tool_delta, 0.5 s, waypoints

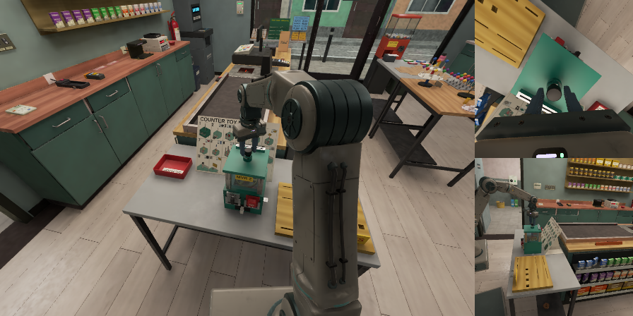R 42 468 572, 0 100 1, -90 0 -43, 40. Base. Head -1 41. Camera 734, 0 66 75, 100 0 0

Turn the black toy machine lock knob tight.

R500500500499500426500 B500500500 E499500
